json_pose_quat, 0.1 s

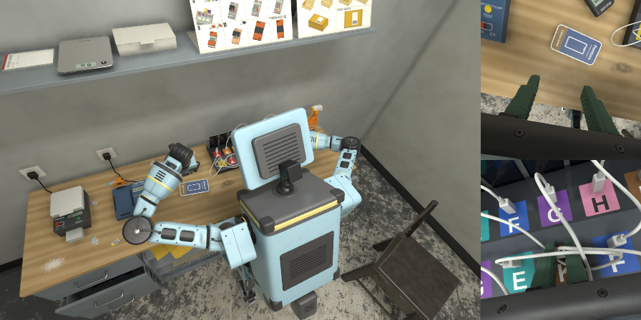R 620 -327 861, 62 0 -78, -1 -100 -1, 13. L 431 334 1104, 25 0 -97, 0 -100 0, 55. Base. Camera -237 408 2036, 54 -30 -78, -41 -91 6
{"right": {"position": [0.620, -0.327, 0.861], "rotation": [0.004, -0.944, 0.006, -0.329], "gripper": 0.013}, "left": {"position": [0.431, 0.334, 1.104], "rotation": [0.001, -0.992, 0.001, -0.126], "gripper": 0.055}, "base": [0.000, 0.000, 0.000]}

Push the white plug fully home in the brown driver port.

{"right": {"position": [0.619, -0.326, 0.861], "rotation": [0.006, -0.945, 0.007, -0.326], "gripper": 0.024}, "left": {"position": [0.431, 0.334, 1.103]}}
